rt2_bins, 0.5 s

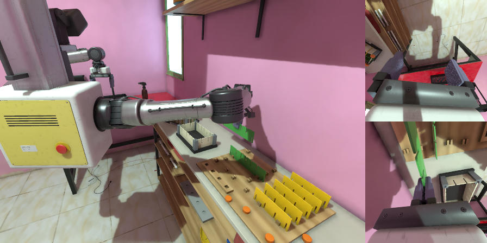R 232 -735 173, 0 0 -100, -41 91 0, 2. L 448 12 336, 0 0 -100, 0 100 0, 94. Base. Camera -563 -456 557, 91 0 -41, 0 -100 -1

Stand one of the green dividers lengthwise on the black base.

0 186 201 128 128 128 131 254 128 128 128 128 128 128 0 128 128 128
